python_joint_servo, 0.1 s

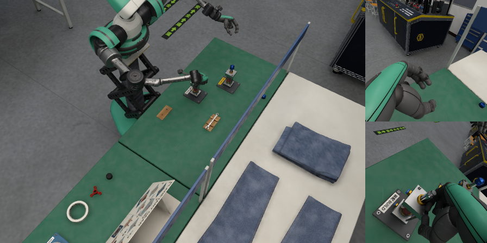R joints 87 18 -89 68 113 -63 -57, 524 45 126, -1 -1 -100, -14 99 -1, 2, tips 17 33 106, 19 56 108, 7 44 74, -10 40 66, -22 39 60. L joints 58 99 -55 121 41 -53 131, 525 454 270, 70 -26 -67, -34 -94 1, 30, tips 15 -24 124, 24 -69 125, 6 -70 125, -10 -40 66, -21 -40 59. Torso joints 271. Base. Camera 1118 -1021 1574, -30 46 -84, 82 57 2
right.servo_j([1.520, 0.323, -1.546, 1.188, 1.978, -1.106, -0.989])
right.gripper.move(0.002)
right.move_thumb(0.017, 0.033, 0.106)
right.move_index(0.019, 0.056, 0.108)
right.move_middle(0.007, 0.044, 0.074)
right.move_ring(-0.010, 0.040, 0.066)
right.move_little(-0.022, 0.039, 0.060)
left.servo_j([1.016, 1.721, -0.966, 2.109, 0.715, -0.932, 2.289])
left.gripper.move(0.030)
left.move_thumb(0.015, -0.024, 0.124)
left.move_index(0.024, -0.069, 0.125)
left.move_middle(0.006, -0.070, 0.125)
left.move_ring(-0.010, -0.040, 0.066)
left.move_little(-0.021, -0.040, 0.059)
torso.move(0.271)
base.move(0.000, 0.000, 0.000)

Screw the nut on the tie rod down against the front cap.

right.servo_j([1.522, 0.333, -1.550, 1.206, 1.968, -1.089, -0.967])
right.gripper.move(0.000)
right.move_thumb(0.018, 0.043, 0.101)
right.move_index(0.020, 0.048, 0.102)
right.move_middle(0.007, 0.044, 0.071)
right.move_ring(-0.010, 0.040, 0.063)
right.move_little(-0.021, 0.039, 0.058)
left.servo_j([1.017, 1.722, -0.966, 2.110, 0.716, -0.932, 2.289])
left.move_thumb(0.014, -0.025, 0.124)
